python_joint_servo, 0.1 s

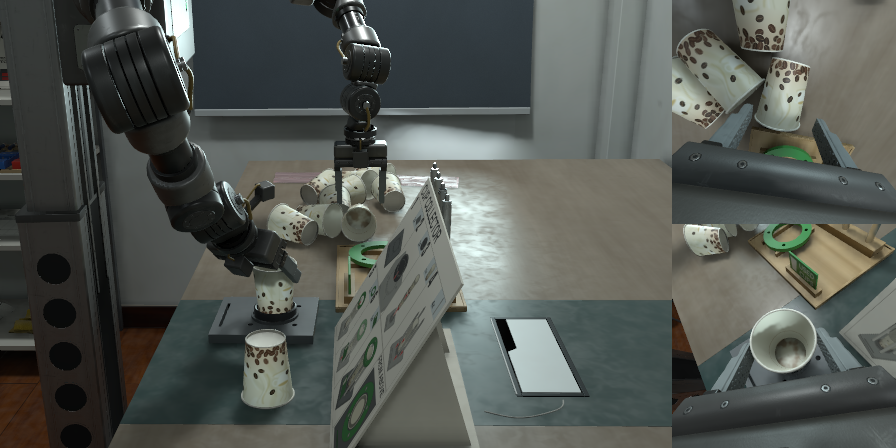R joints 49 72 -123 122 14 -10 -142, 292 -278 103, 35 62 -70, 87 -49 0, 80. L joints 82 16 -123 95 -55 -10 74, 470 153 92, 0 0 -100, 100 -6 0, 79. Torso joints 844. Base. Camera 352 -1556 625, 4 94 -33, 100 -4 -1
right.servo_j([0.859, 1.260, -2.153, 2.136, 0.240, -0.171, -2.477])
right.gripper.move(0.080)
left.servo_j([1.435, 0.282, -2.152, 1.654, -0.961, -0.182, 1.295])
left.gripper.move(0.079)
torso.move(0.844)
base.move(0.000, 0.000, 0.000)

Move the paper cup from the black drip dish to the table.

right.servo_j([0.832, 1.208, -2.144, 2.094, 0.264, -0.180, -2.469])
right.gripper.move(0.079)
